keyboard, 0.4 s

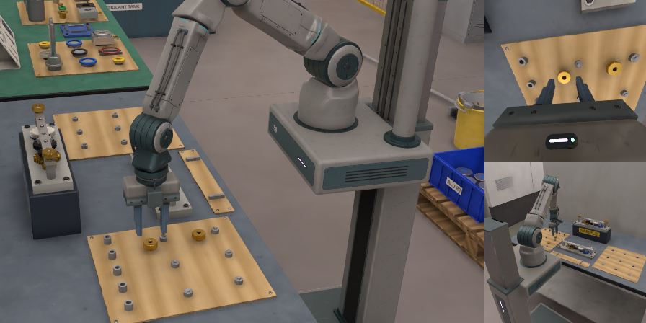R -153 818 1258, -1 100 0, 95 1 31, 42. Base. Camera 870, 2 46 89, 100 -5 0

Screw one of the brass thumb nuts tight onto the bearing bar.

> a1 f27 s2
